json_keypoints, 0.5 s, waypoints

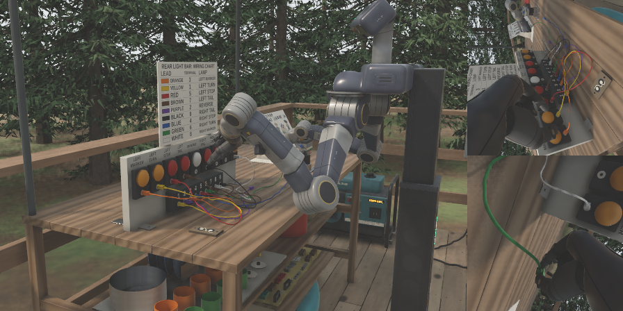R 584 -446 118, 46 -71 -54, 72 65 -23, 0, tips 15 37 123, 18 58 124, 7 45 63, -10 43 56, -22 42 51. L 401 440 286, 71 0 -71, 1 100 0, 13, tips 15 -27 124, 15 -67 126, 6 -44 74, -10 -41 66, -21 -39 59. Base. Camera -224 1534 556, 45 -87 -20, -89 -46 0
{"right": {"points": [528.5, -360.9, 182.8, 576.8, -452.2, 120.8, 591.4, -439.0, 116.1], "thumb": [15.1, 36.6, 123.1], "index": [18.2, 58.2, 124.4], "middle": [6.9, 45.3, 62.8], "ring": [-10.1, 42.8, 56.1], "little": [-21.8, 41.6, 51.0]}, "left": {"points": [316.5, 440.8, 371.2, 401.4, 456.9, 286.3, 401.2, 424.0, 286.3], "thumb": [15.3, -27.4, 124.5], "index": [14.9, -66.9, 125.8], "middle": [6.2, -43.6, 74.2], "ring": [-9.7, -40.7, 65.6], "little": [-21.5, -38.8, 59.4]}, "base": [0.0, 0.0, 0.000]}

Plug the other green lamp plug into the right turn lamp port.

{"right": {"points": [491.3, -313.5, 205.1, 572.6, -371.5, 137.9, 579.8, -353.3, 133.9], "thumb": [19.4, 60.9, 113.0], "index": [20.2, 34.2, 113.4], "middle": [6.8, 44.6, 63.5], "ring": [-10.7, 42.2, 56.6], "little": [-21.3, 41.4, 51.3]}, "left": {"points": [316.6, 440.4, 371.4, 401.5, 456.5, 286.5, 401.3, 423.7, 286.4], "thumb": [14.9, -27.0, 124.0], "index": [14.6, -66.8, 125.8], "middle": [6.1, -43.7, 74.2], "ring": [-9.7, -40.6, 65.0], "little": [-20.8, -38.2, 58.5]}, "base": [0.1, 0.0, 0.000]}
